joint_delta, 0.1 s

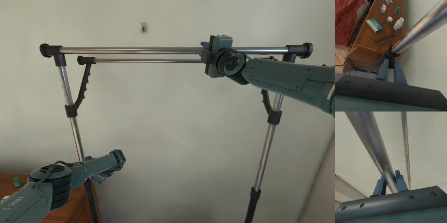R joints 115 -11 -117 37 155 10 62, 719 164 1458, 77 60 20, 18 11 -98, 25. L joints 64 39 -86 34 -142 71 -52, 549 608 898, -1 74 -67, 92 27 28, 15. Torso joints 495. Camera 116 37 1462, 86 37 -36, 40 -92 0

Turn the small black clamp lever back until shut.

R501504504510507518505475 L489571486629485489504490
